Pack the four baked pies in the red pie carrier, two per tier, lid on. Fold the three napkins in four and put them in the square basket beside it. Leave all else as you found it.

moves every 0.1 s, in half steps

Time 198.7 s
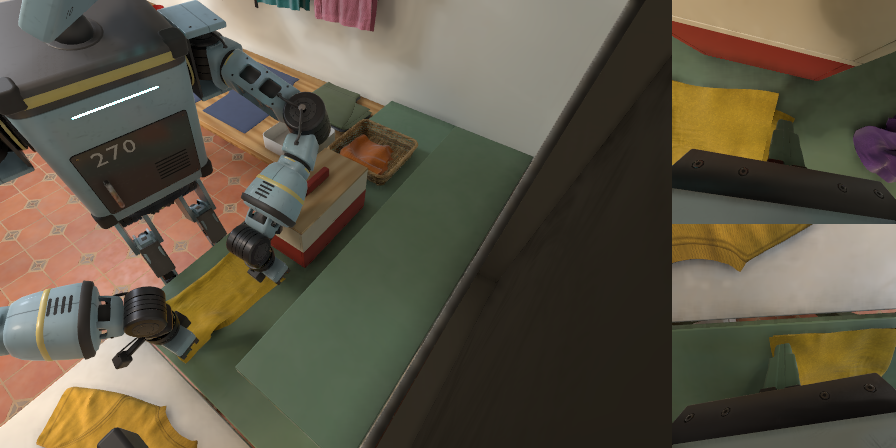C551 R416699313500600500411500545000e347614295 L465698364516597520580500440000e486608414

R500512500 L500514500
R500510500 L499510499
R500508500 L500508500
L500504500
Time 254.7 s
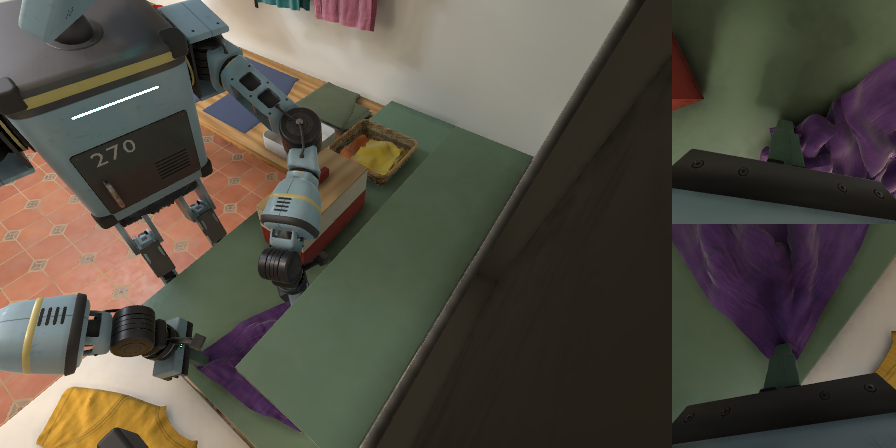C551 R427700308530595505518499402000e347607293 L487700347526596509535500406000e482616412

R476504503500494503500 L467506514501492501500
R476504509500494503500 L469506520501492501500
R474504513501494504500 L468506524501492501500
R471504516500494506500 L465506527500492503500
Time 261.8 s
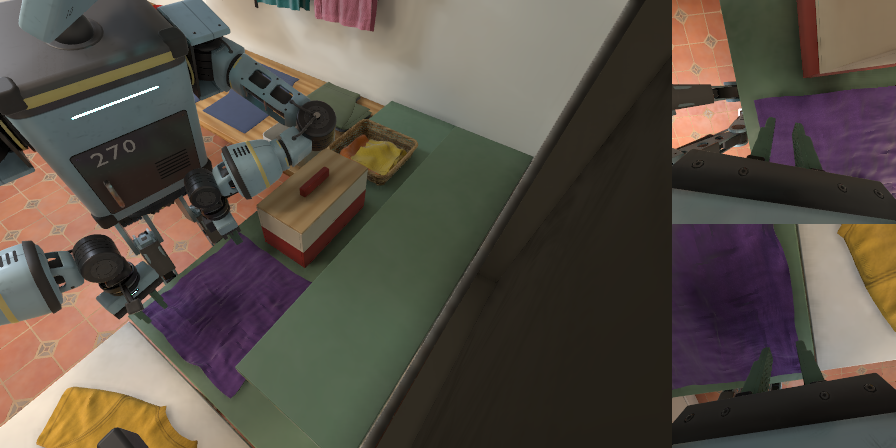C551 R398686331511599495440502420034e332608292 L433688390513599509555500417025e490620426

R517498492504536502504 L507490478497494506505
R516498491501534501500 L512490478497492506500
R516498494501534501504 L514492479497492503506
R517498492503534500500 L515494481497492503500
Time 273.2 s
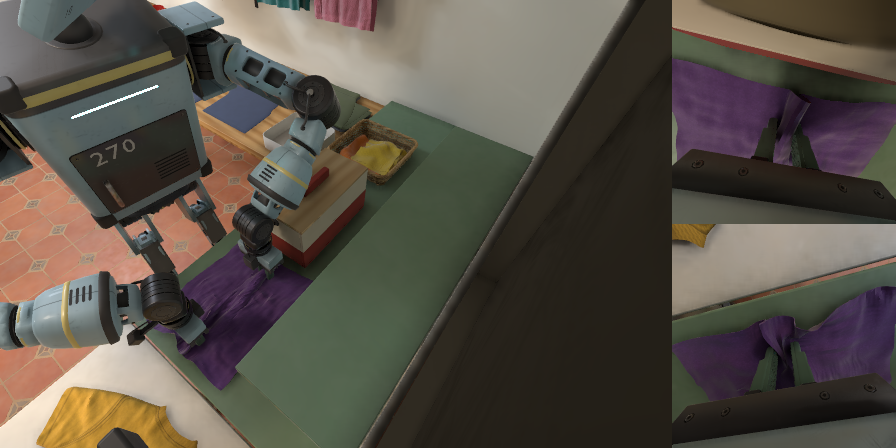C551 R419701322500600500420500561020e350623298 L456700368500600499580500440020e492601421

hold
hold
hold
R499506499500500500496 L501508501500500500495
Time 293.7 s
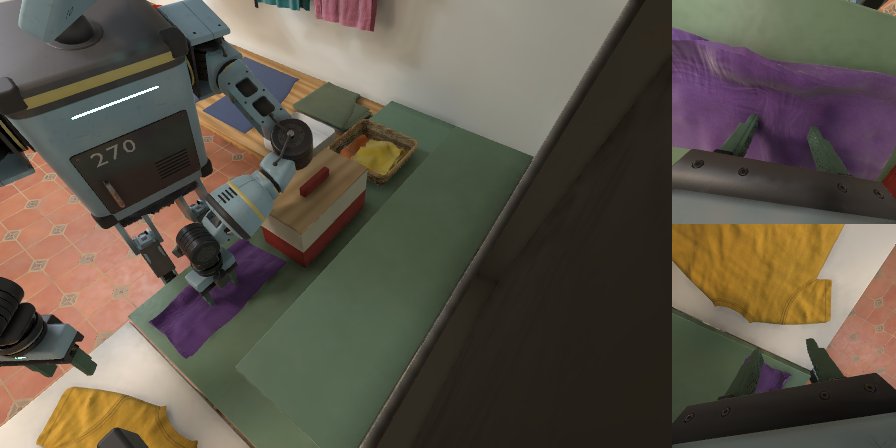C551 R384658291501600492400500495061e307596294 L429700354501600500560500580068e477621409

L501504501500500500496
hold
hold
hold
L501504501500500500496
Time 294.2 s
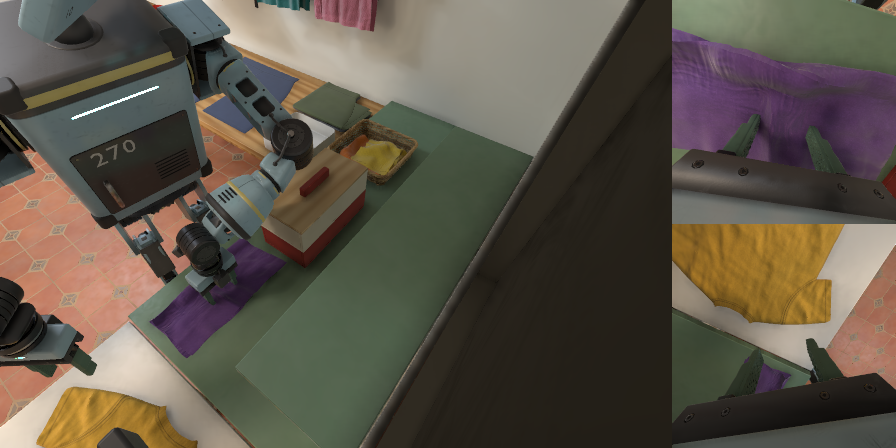C551 R384658291501600492400500495061e307596294 L429700354501600500560500580064e477621409

hold
hold
hold
L501504501500500500496
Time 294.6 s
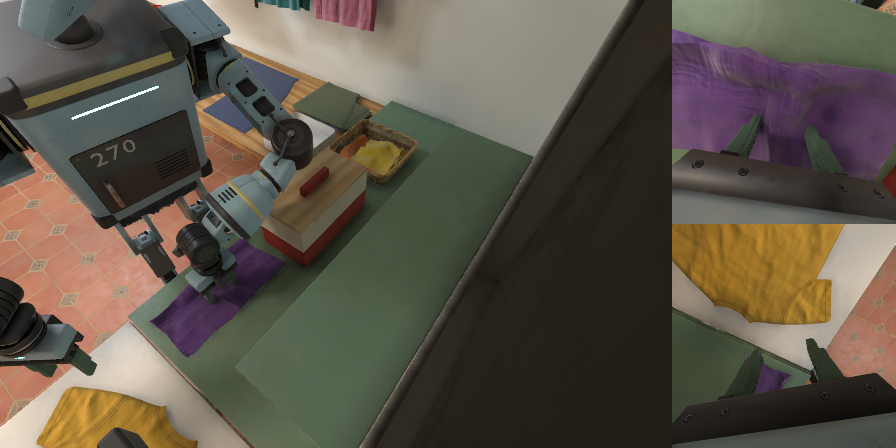C551 R384658291501600492400500495061e307596294 L429700354501600500560500580057e477621409

hold
hold
hold
L500504500500500500495
hold
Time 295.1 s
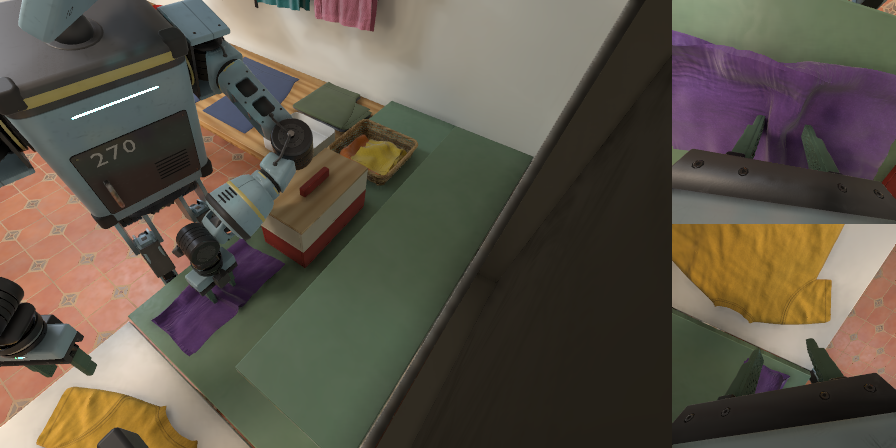C551 R384658291501600492400500495061e307596294 L429700354501600500560500580052e477621409

hold
hold
L501504501501500501497
L501504501501500501497
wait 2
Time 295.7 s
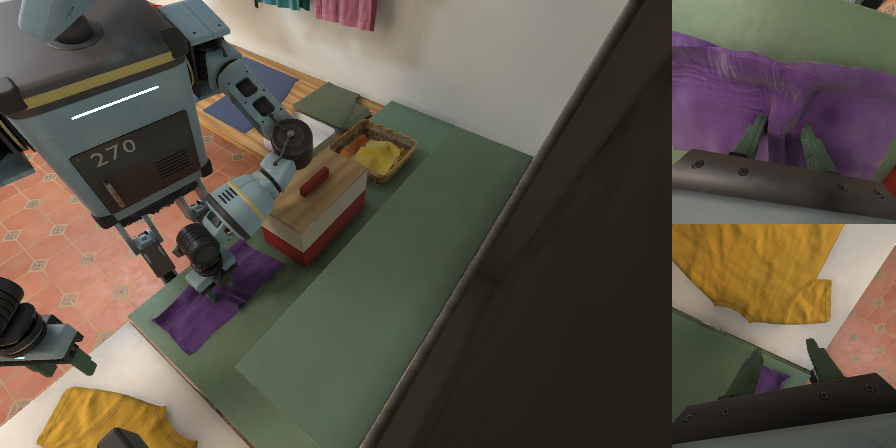C551 R384658291501600492400500495061e307596294 L429700354500600500561500580049e477621409

L501504501500498500494
hold
L501504501500500500500
hold
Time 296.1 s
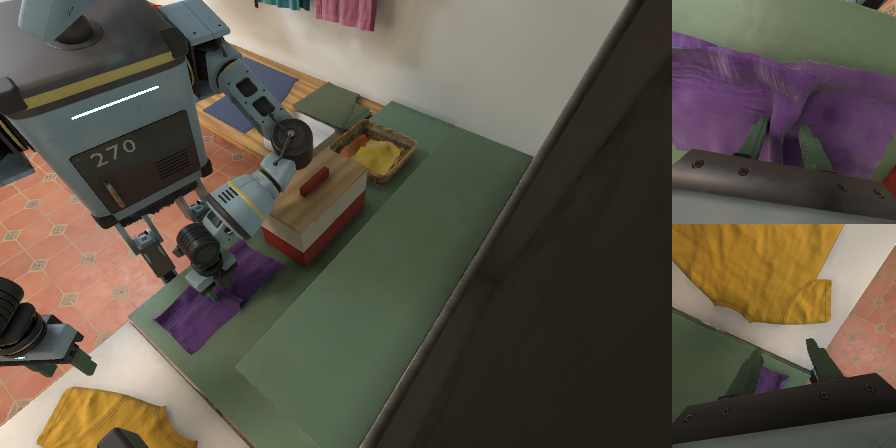C551 R384658291501600492400500495061e307596294 L429700354500600500560500580043e477621409

L500504500500500500497
hold
hold
L501504501
L501504501500500500495
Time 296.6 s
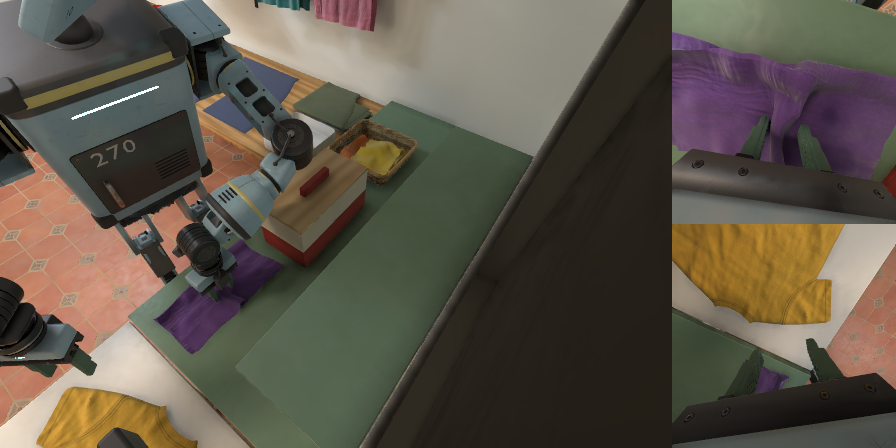C551 R384658291501600492400500495061e307596294 L429700354501600500560500580036e477621409

hold
hold
hold
L501504501500500500497
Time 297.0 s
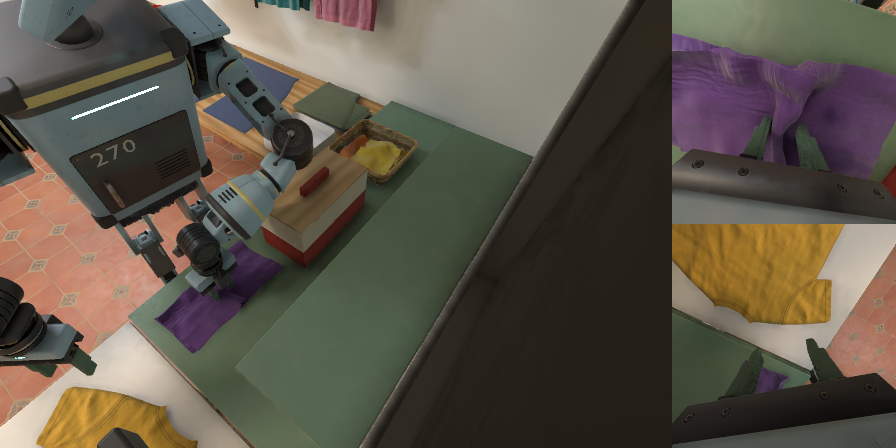C551 R384658291501600492400500495061e307596294 L429700354501600500560500580033e477621409

L501504501500500500497
hold
hold
L500504500500500500494
hold
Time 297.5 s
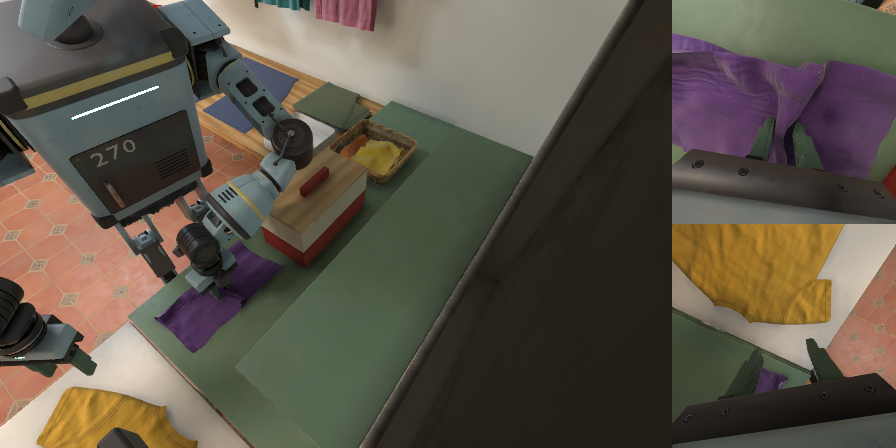C551 R384658291501600492400500495061e307596294 L429700354501600500560500580027e477621409

hold
hold
L501504501500500500497
hold
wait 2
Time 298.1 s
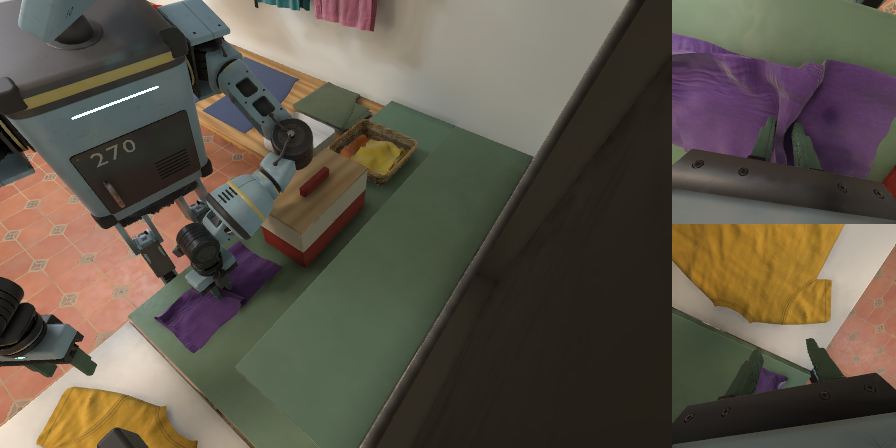C551 R384658291501600492400500495061e307596294 L429700354501600500561500580024e477621409

L500504500500498500495
hold
hold
hold
L501504501501500501496
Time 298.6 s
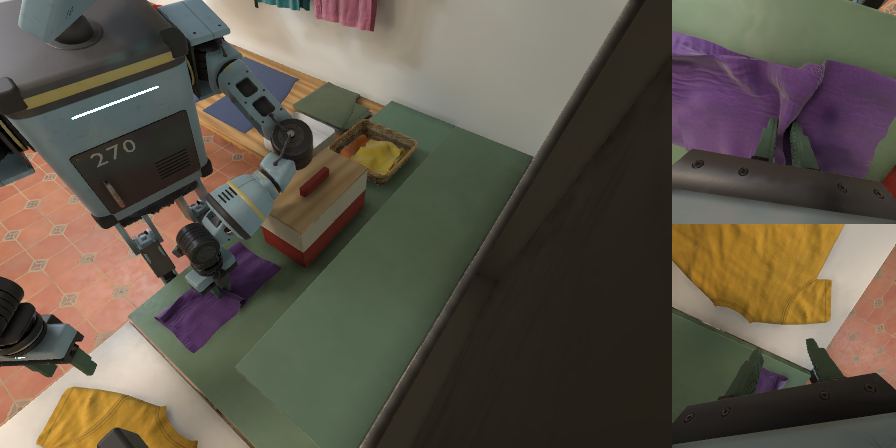C551 R384658291501600492400500495061e307596294 L429700354501600500560500580019e477621409

hold
L501504501500500500500
hold
L501504501500500500496
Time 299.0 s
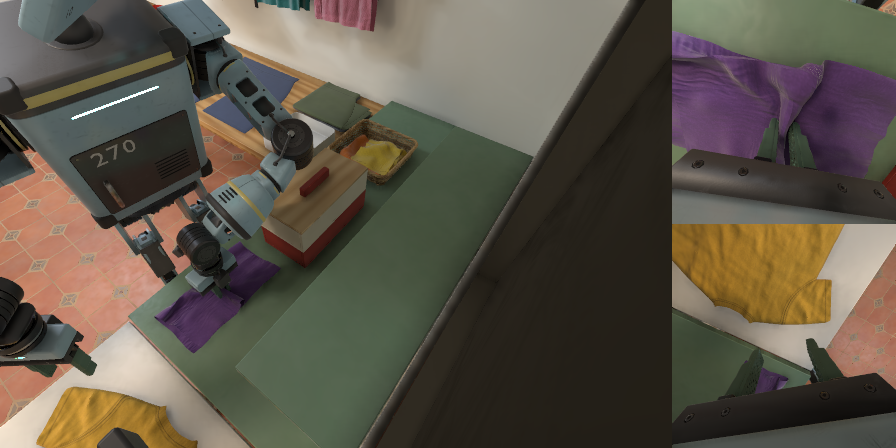C551 R384658291501600492400500495061e307596294 L429700354501600500560500580015e477621409

hold
hold
hold
L501504501500500500494
L500504500500500500494
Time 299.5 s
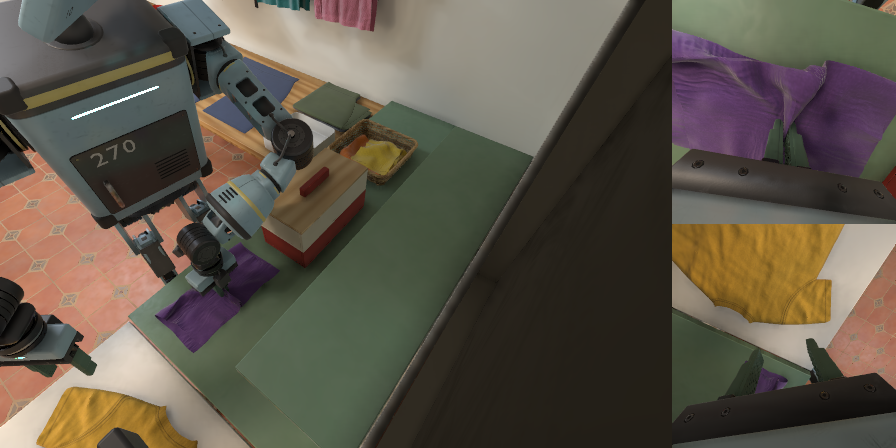C551 R384658291501600492400500495061e307596294 L429700354500600500560500580003e477621409

L501504501
hold
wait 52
L501500501
L501494501
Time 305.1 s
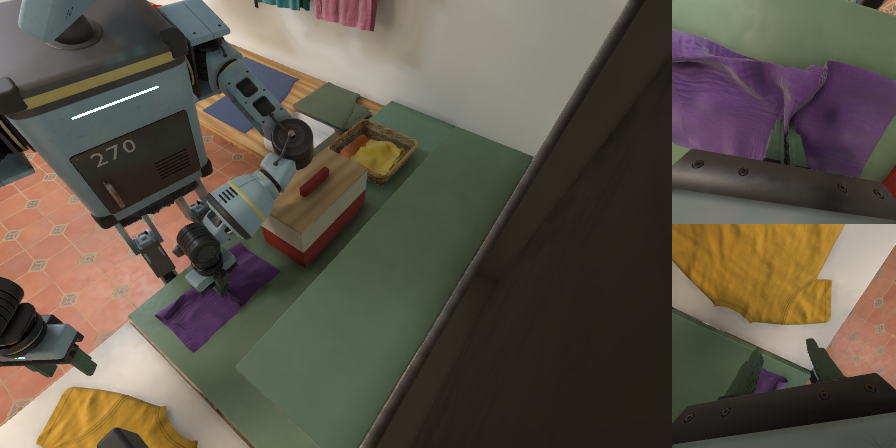C551 R384658291501600492400500495061e307596294 L429700354500600500560500580003e478621409

L501486501
L500478500
L500474500e504480496
L500472500
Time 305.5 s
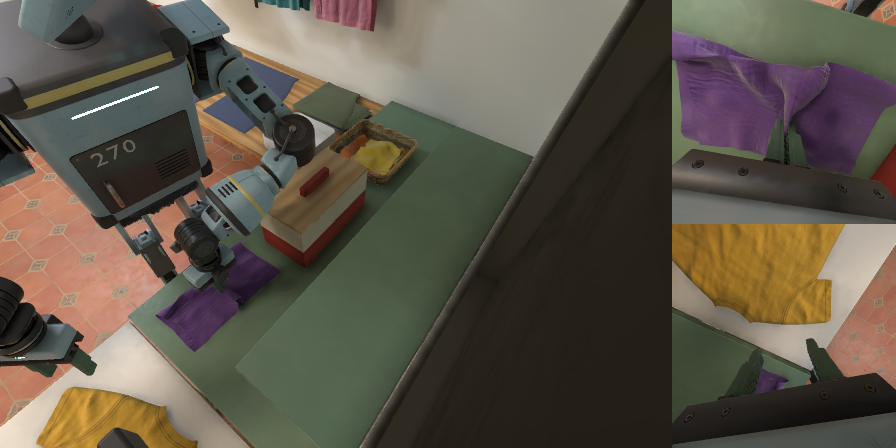C551 R384658291501600492400500495061e307596294 L429695354501600500560500580003e479618409

L500468500
L499462499
L500460500
L500460500
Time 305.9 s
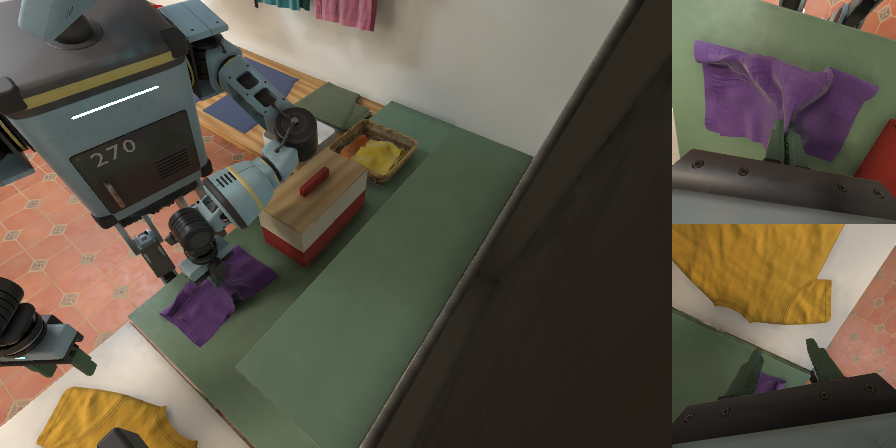C551 R384658291501600492400500495061e307596294 L429687354500600500560500580003e480614409

L500460500
L501460501
L500458500
L500458500
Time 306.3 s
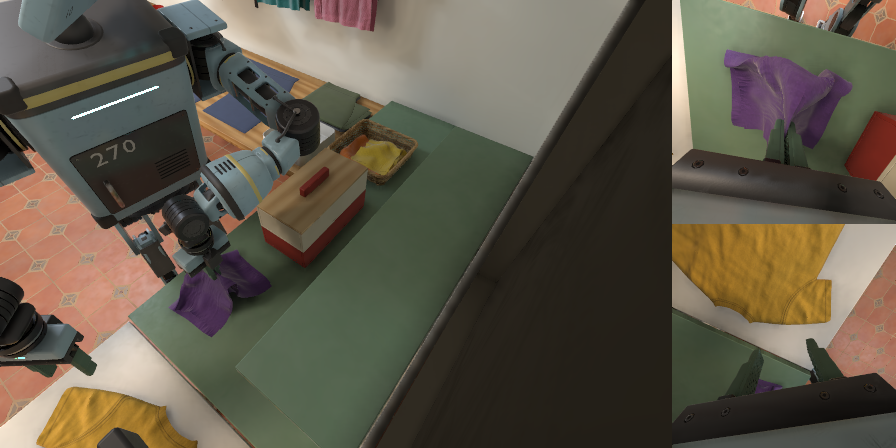C551 R384658291501600492400500495061e307596294 L429678354501600500560500580003e482609409

L500460500
L500460500
L500460500
L500460500
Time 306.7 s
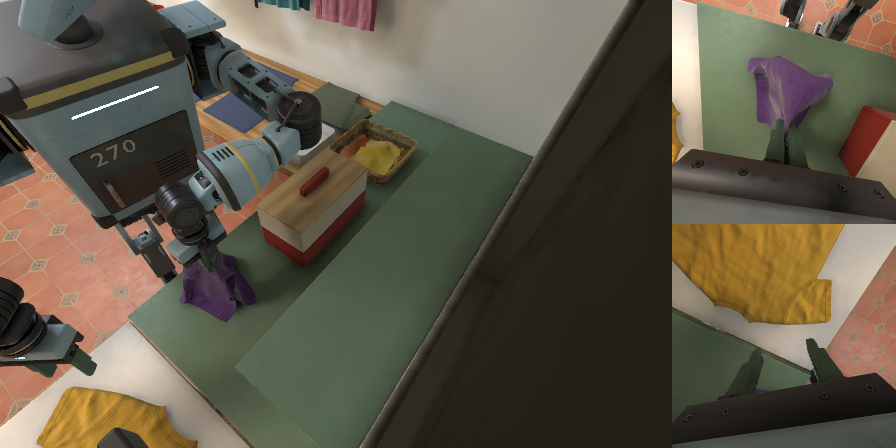C551 R384658291501600492400500495061e307596294 L429669354501600500560500580003e483604409

L500460500
L500460500
L501460499
L503458500
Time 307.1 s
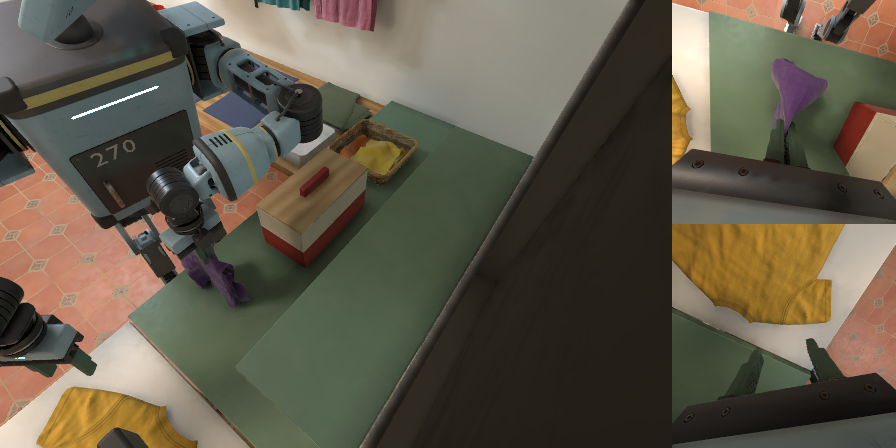C551 R384658291501600492400500495061e307596294 L429660354500600500560500580003e483600409

L503452500e503466500
L503448500
L504442499
L506440500
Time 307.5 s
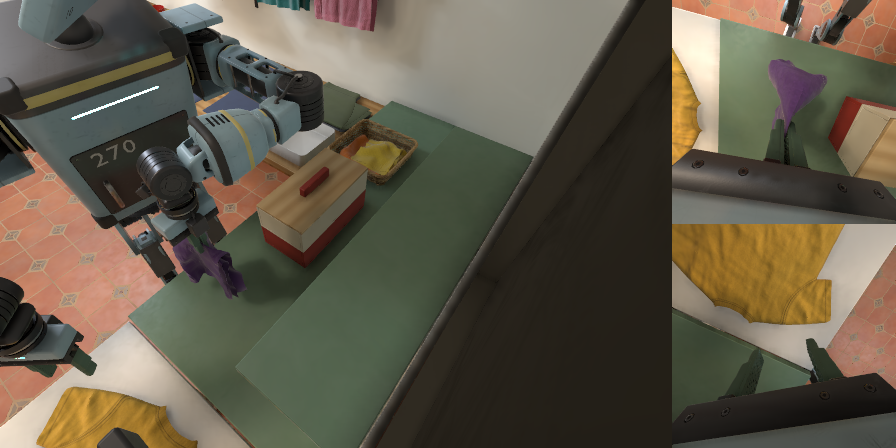C551 R384658291501600492400500495061e307596294 L430648354501600500560500580003e484593409

L506442500
L506442500
L506442500
L506442500
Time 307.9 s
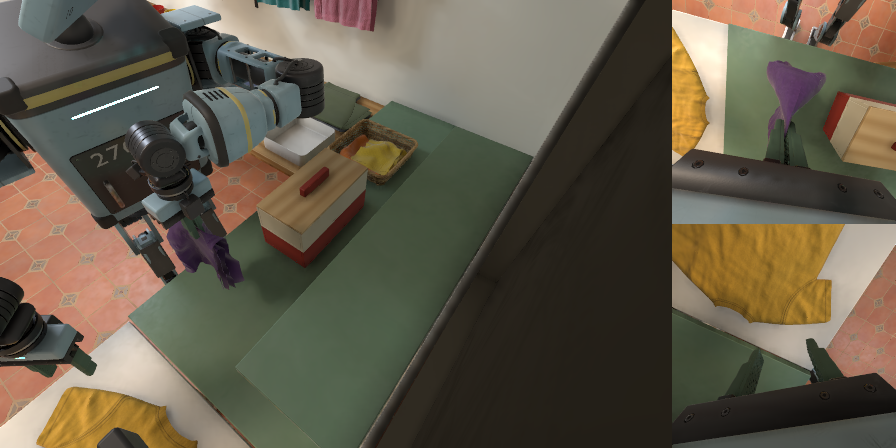C551 R384658291501600492400500495061e307596294 L431637354500600500560500580003e484586410

L504442499
L504442499
L504442499
L506444500
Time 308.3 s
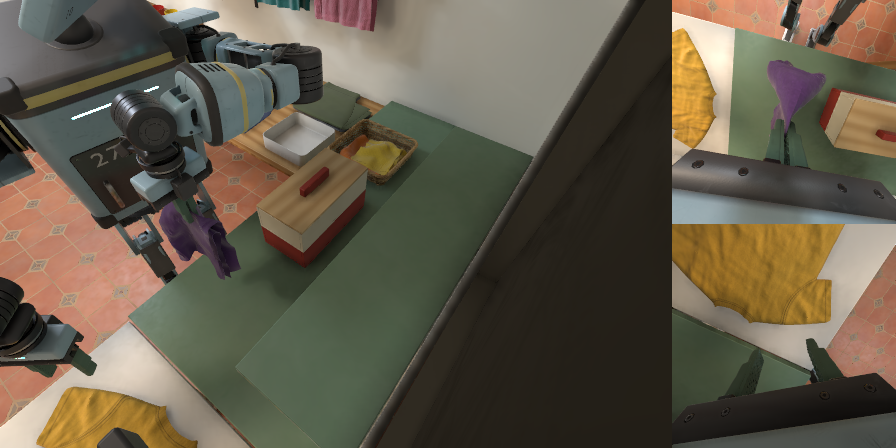C551 R384658291501600492400500495061e307596294 L433622354500600500560500580003e484579411

L506454500
L503468500
L501484499
hold
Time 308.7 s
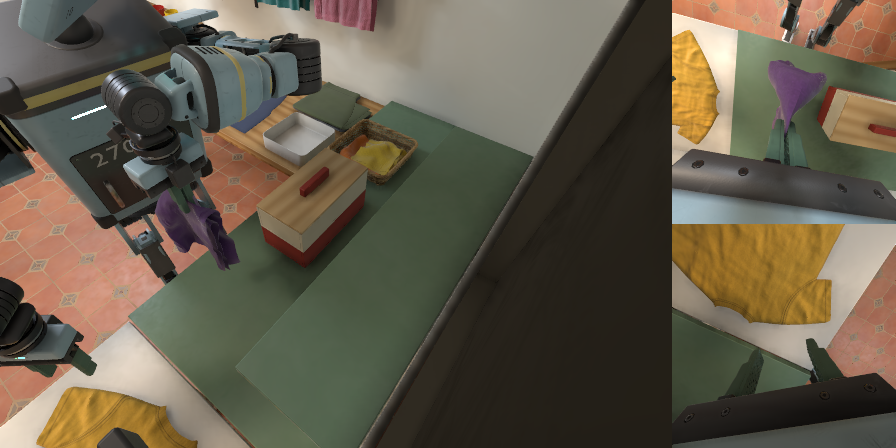C551 R384658291501600492400500495061e307596294 L433616354500600500560500580003e483575411

hold
hold
hold
hold
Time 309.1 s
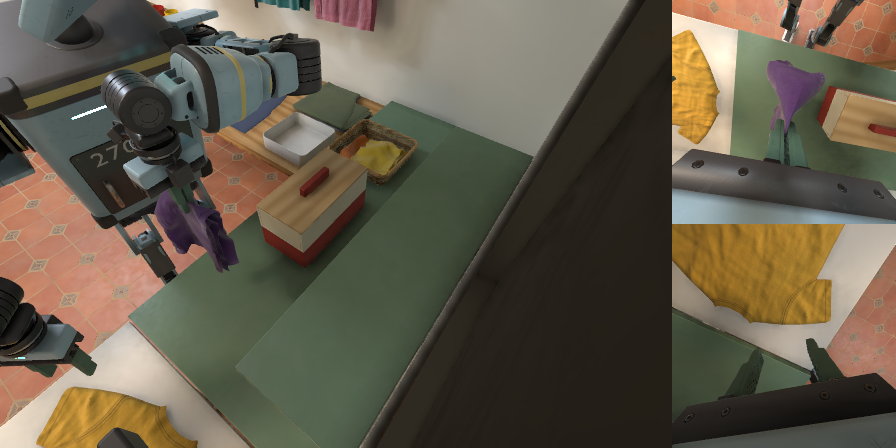C551 R384658291501600492400500495061e307596294 L433616354500600500560500580003e483575411

hold
hold
hold
hold
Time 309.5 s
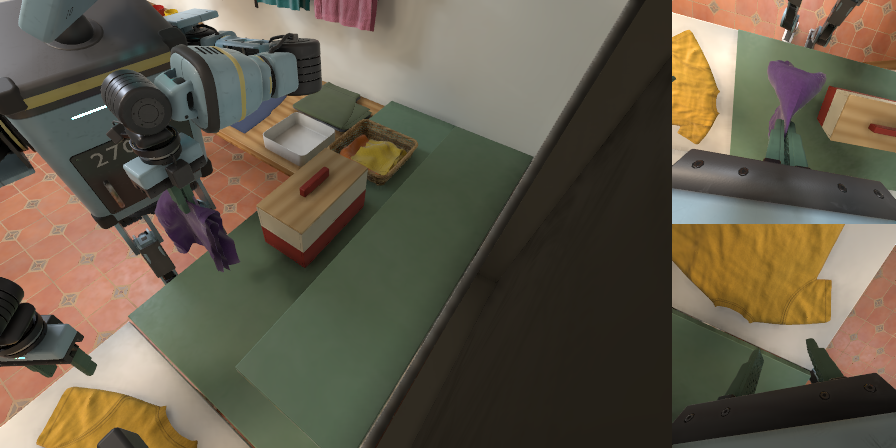C551 R384658291501600492400500495061e307596294 L433616354500600500560500580003e483575411

hold
hold
hold
hold
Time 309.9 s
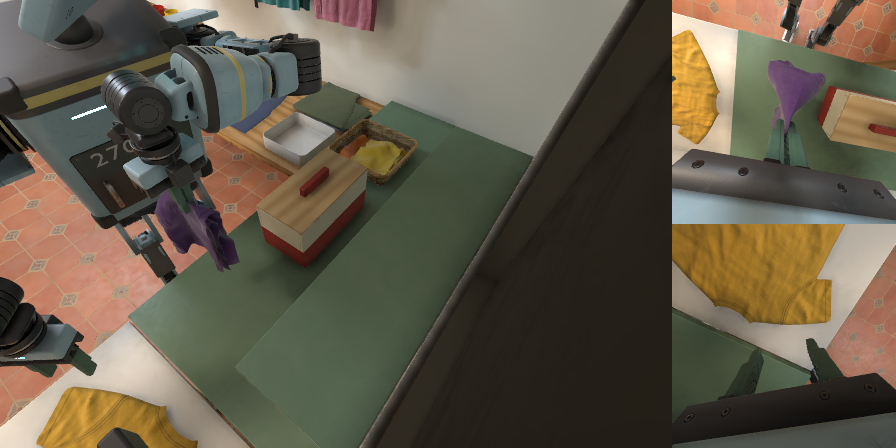C551 R384658291501600492400500495061e307596294 L433616354500600500560500580003e483575411

hold
hold
L505492506500504500500
L511482512500508500500
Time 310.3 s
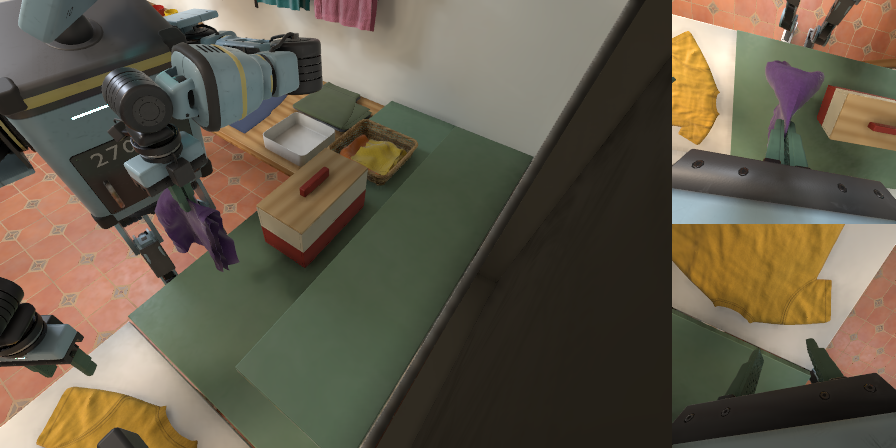C551 R384658291501600492400500495061e307596294 L434615354501600500562500579003e483575412

L519470518500512500500e509472524
L526464522500516500500e511460533
Re501492499 L531464528500518500500e517470539
L538474536500518500500e524490541
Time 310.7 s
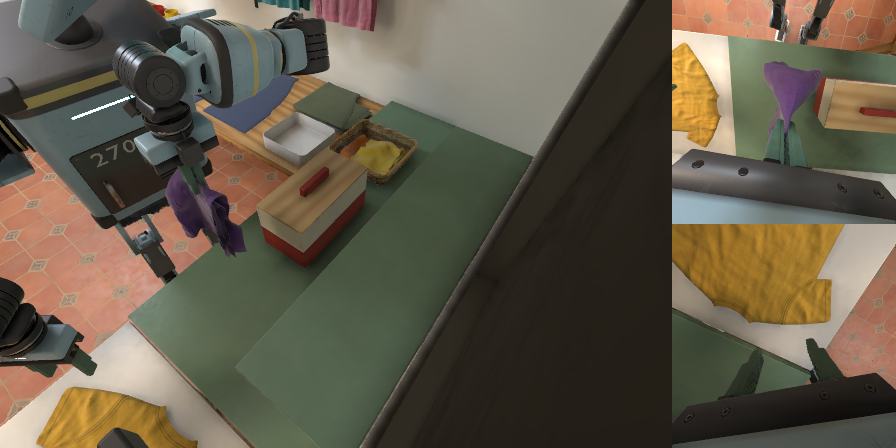C551 R384658291501600492400500495061e307595294 L440608360501600500571500571003e486569418

L546480545500520500500e529490555
L553492552500520500500e531486569
L557496556500520500500e531492572
L557500556501520499500
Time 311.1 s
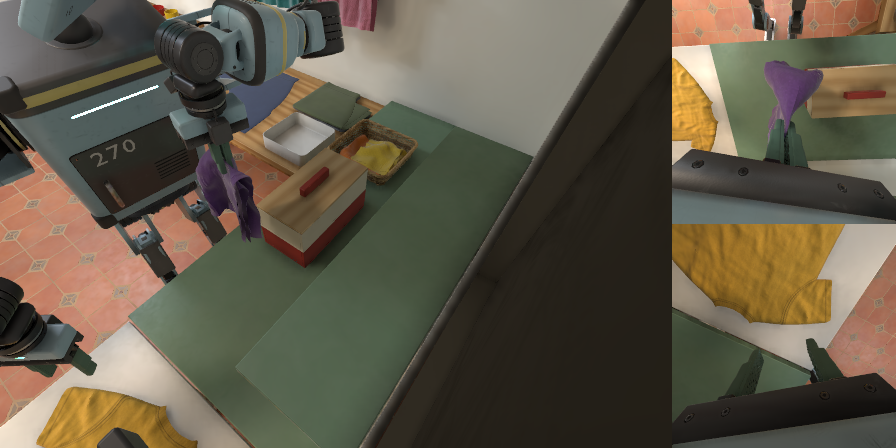C551 R384659291501600492400500495061e307595294 L452606371500600500581500559003e493567432

L557500556501520499500
L556496555500522500500
L557500556500522500500e516498577
L557500556500520500500e512496578
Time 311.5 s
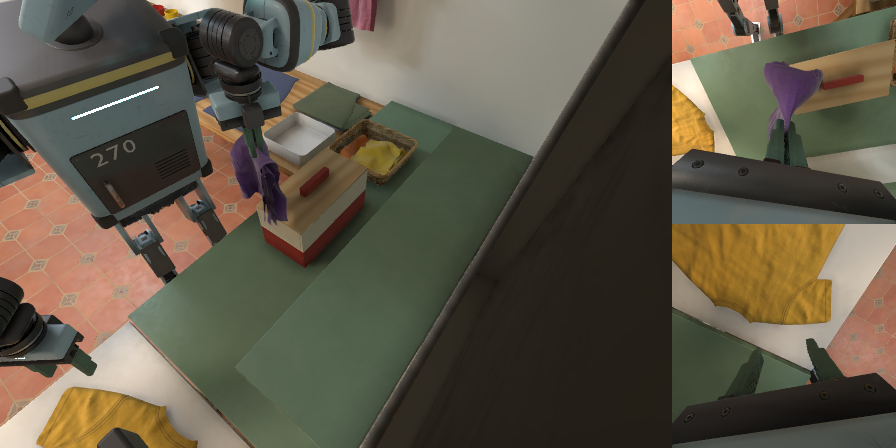C551 R384658291501600492400500495061e307595294 L465606383501600499589500545003e499569448

L554498556500520500500e511508574
L556500555503520500500e510518567
L558498555501520499500e507520567
L556500555500520500500e504520567
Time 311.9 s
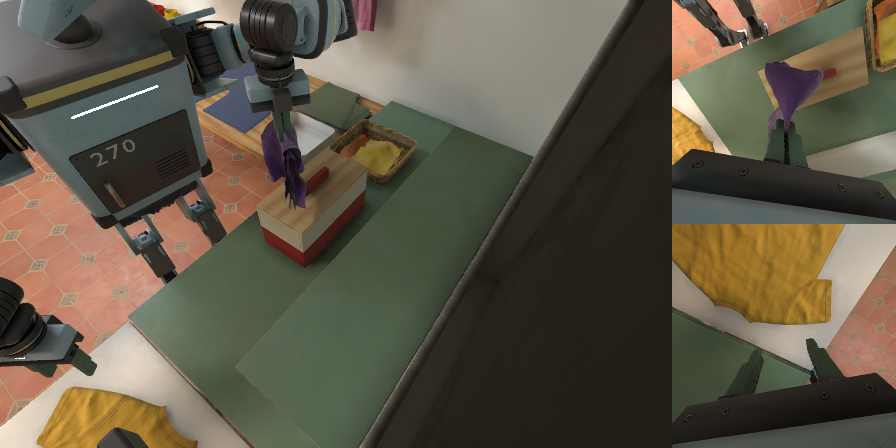C551 R384659291501600492400500495061e307595294 L477606395500600500595500531003e501572464

L555500558500520500500e500520565
L555498558501520499500e497518565
L556498555501522499500
L556502555500522500500
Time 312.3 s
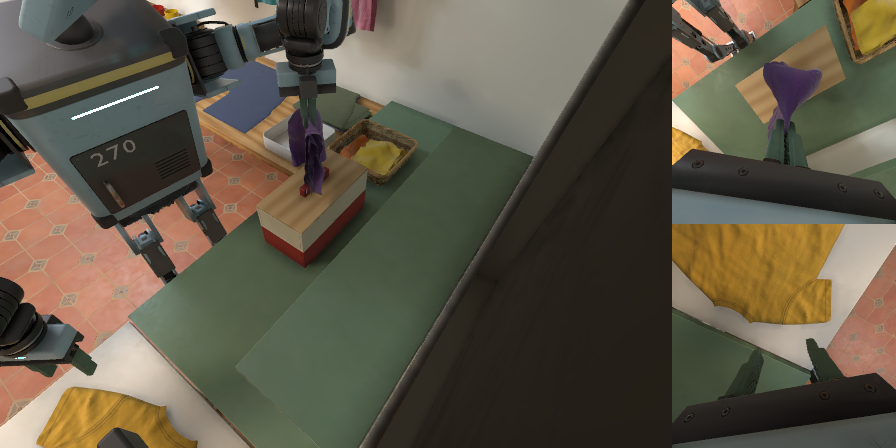C551 R384658291501600492400500495061e307595294 L489606407500600500599500515003e500577478

L554502559500520500500
L553504560501520499500
L551504559501520499500
L551504559500520500500
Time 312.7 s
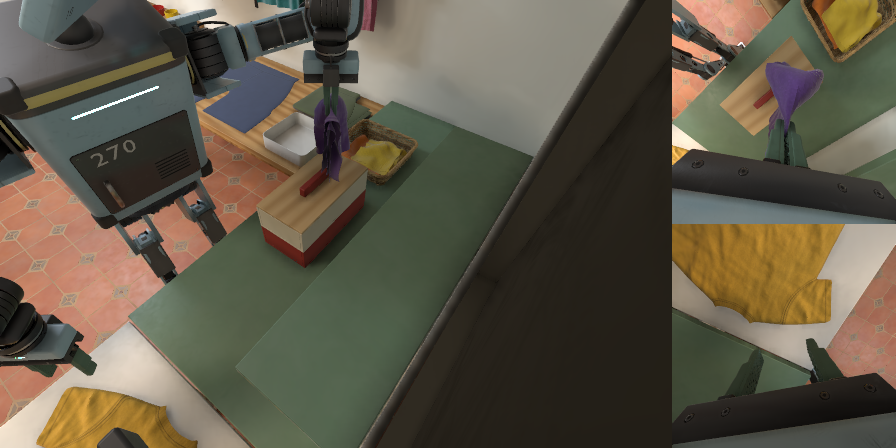C551 R384658291501600492400500495061e307595294 L501606421500600500600500500003e498581490

L553504560500520500500
L553504560500520500500
L551504559500520497500
L551504559501520499500
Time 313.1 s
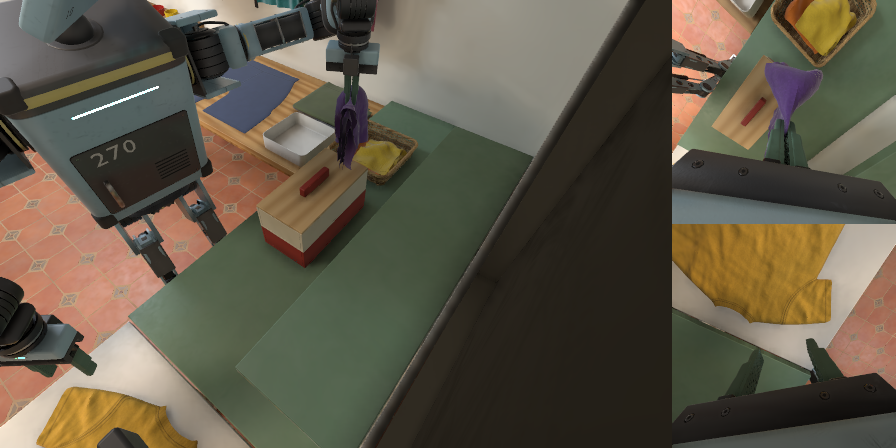C551 R384658291501600492400500495061e307595294 L513607434501600500599499485003e494585500

L550504560500520500500
L551506559500518500500
L553506560501518499500
L553506560501520499500
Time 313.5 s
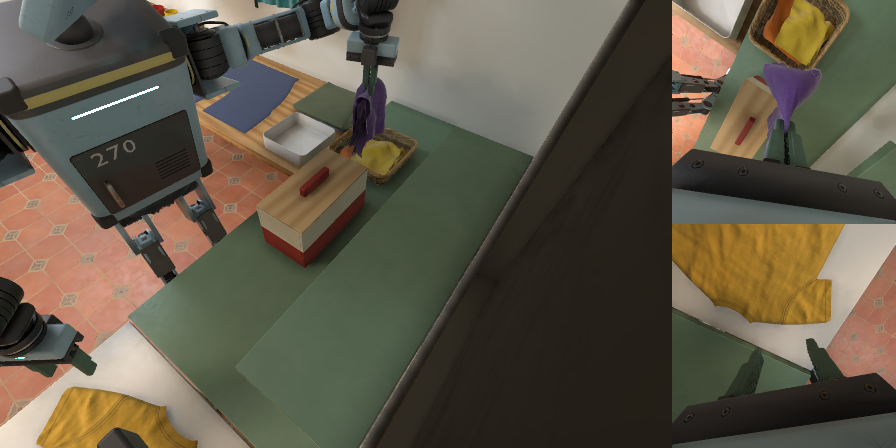C551 R384658291501600492400500495061e307595294 L524609447500600500596500471003e491587507

L550508560500522500500
L548510559500522500500
L548514556500520497500
L546520553500518497500
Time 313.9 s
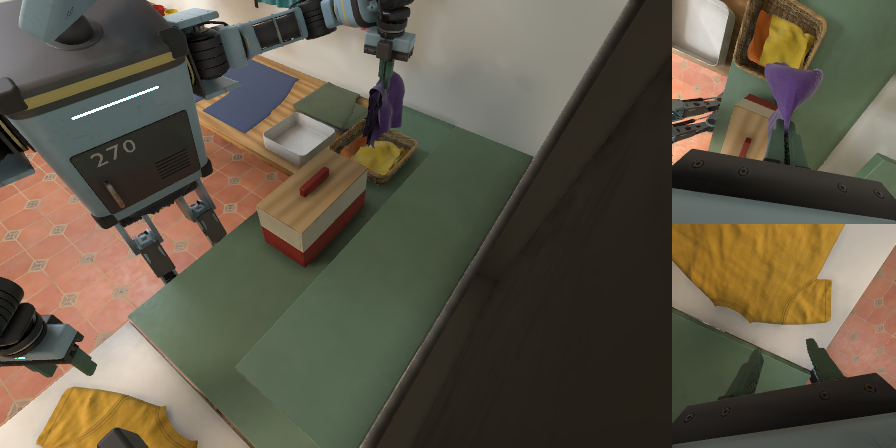C551 R384658291501600492400500495061e307595294 L535611460500600500590500456003e488589511

L540524547500514500500
L536524540500510500500
L534528537501510499500
L531530537501510499500
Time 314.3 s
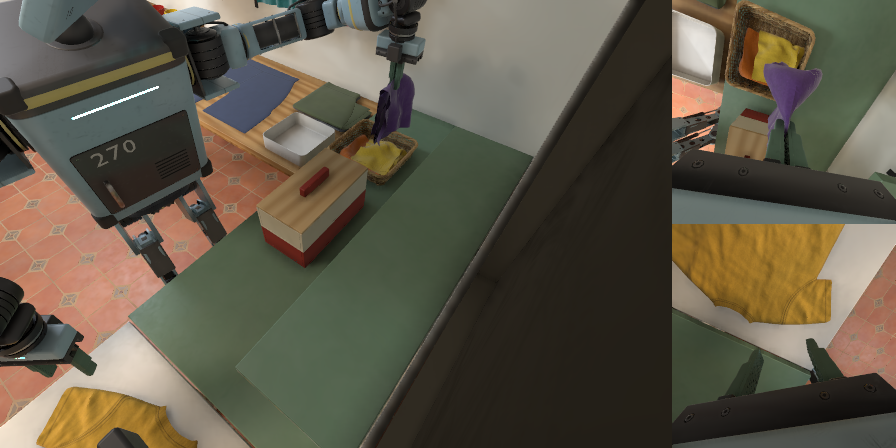C551 R384658291501600492400500495061e307595294 L543617468500600500586500449003e487590513

L531532537500508500500
L531534534500508500500
L530536532501508499500
L528538531500508497500
